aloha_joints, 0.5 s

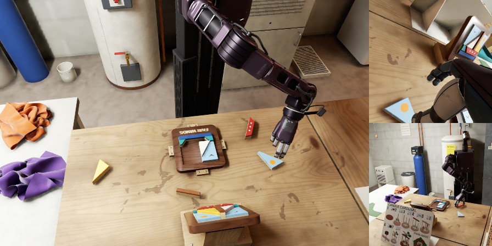R joints 93 9 -126 76 71 -79 132, 571 -80 115, 0 0 -100, 55 -84 0, 59, tips 12 3 105, 20 75 105, 5 75 105, -9 34 55, -18 33 50. Torso joints 782. Base. Camera 858 -613 874, -55 30 -78, 47 88 0
[1.625, 0.155, -2.206, 1.331, 1.233, -1.372, 2.309, 0.73, 0.012, 0.003, 0.105, 0.020, 0.075, 0.105, 0.005, 0.075, 0.105, -0.009, 0.034, 0.055, -0.018, 0.033, 0.050, 0.782, 0.000, 0.000, 0.000]

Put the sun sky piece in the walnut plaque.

[1.635, 0.153, -2.209, 1.334, 1.243, -1.372, 2.307, 0.73, 0.012, 0.003, 0.105, 0.020, 0.075, 0.105, 0.005, 0.074, 0.105, -0.009, 0.034, 0.056, -0.018, 0.033, 0.050, 0.742, 0.000, 0.000, 0.000]
